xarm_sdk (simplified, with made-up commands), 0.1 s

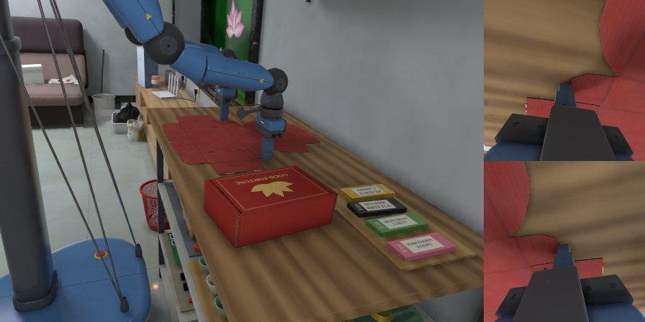R 584 -193 12, 0 0 -100, 3 -100 0, 0. L 575 201 12, 0 0 -100, 2 -100 0, 0. Base. Camera 129 -1119 431, 35 85 -39, 94 -35 7
right.set_servo_cartesian([583.9, -192.6, 12.0, 179.9, 0.0, 1.6])
right.set_gripper_position(0)
left.set_servo_cartesian([574.8, 201.4, 12.0, -179.9, 0.0, 1.4])
left.set_gripper_position(0)
base.move(0.0, 0.0, 0.0)

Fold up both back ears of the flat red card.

right.set_servo_cartesian([584.1, -187.6, 18.6, 180.0, -0.1, 1.5])
right.set_gripper_position(13)
left.set_servo_cartesian([575.0, 196.5, 18.6, -180.0, 0.0, 1.4])
base.move(-0.1, 0.0, 0.0)
